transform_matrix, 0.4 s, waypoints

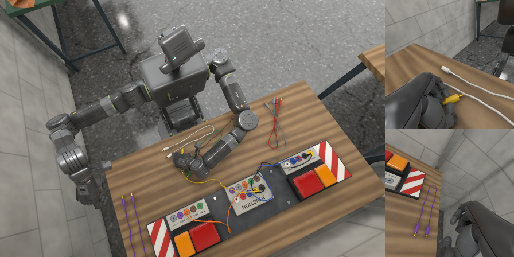R 422 -469 1042, 0 0 -100, 92 -38 0, 15, tips 17 26 107, 17 68 108, 6 43 74, -10 40 66, -22 39 59. L 361 -122 815, -34 19 -92, 49 87 0, 1, tips 18 -36 104, 18 -60 105, 6 -43 69, -9 -40 61, -21 -40 55. Base. Camera 554 -107 1781, -30 9 -95, 40 91 -4
right matrix: 0.384 0.923 -0.004 0.422 0.923 -0.384 0.001 -0.469 -0.001 -0.004 -1.000 1.042; gripper: 0.015; thumb: 0.017 0.026 0.107; index: 0.017 0.068 0.108; middle: 0.006 0.043 0.074; ring: -0.010 0.040 0.066; little: -0.022 0.039 0.059
left matrix: -0.805 0.487 -0.339 0.361 0.447 0.873 0.194 -0.122 0.391 0.004 -0.921 0.815; gripper: 0.001; thumb: 0.018 -0.036 0.104; index: 0.018 -0.060 0.105; middle: 0.006 -0.043 0.069; ring: -0.009 -0.040 0.061; little: -0.021 -0.040 0.055
base: 0.000 0.000 0.000

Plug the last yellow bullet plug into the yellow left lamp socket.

right matrix: 0.384 0.923 -0.002 0.421 0.923 -0.384 0.000 -0.469 -0.001 -0.002 -1.000 1.042; thumb: 0.017 0.025 0.107; ring: -0.010 0.041 0.065; little: -0.021 0.039 0.059
left matrix: -0.804 0.488 -0.340 0.360 0.447 0.873 0.194 -0.122 0.391 0.004 -0.920 0.814; gripper: 0.000; thumb: 0.021 -0.055 0.092; index: 0.023 -0.041 0.094; middle: 0.006 -0.043 0.064; ring: -0.010 -0.040 0.057; little: -0.021 -0.040 0.052
